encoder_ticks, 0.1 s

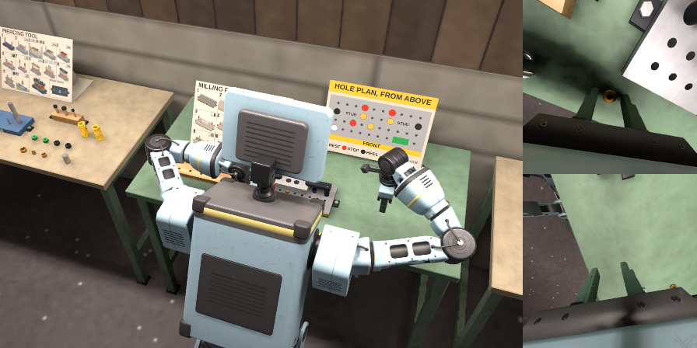R joints 133 74 -76 127 108 -108 -34, 376 -342 168, 0 -1 -100, 100 0 0, 39. L joints 120 47 -93 139 -93 88 -74, 344 169 15, -1 0 -100, 26 -97 0, 41. Torso joints 350. Base. Camera -751 -342 1468, 64 25 -73, 33 -94 -4
3556,2892,1185,3490,3274,817,1659,39,3415,2585,988,3624,990,3049,1209,41,350,0,0,2048

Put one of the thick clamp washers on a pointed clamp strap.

3556,2892,1184,3490,3274,817,1659,39,3415,2586,981,3624,984,3044,1209,41,350,0,0,2048
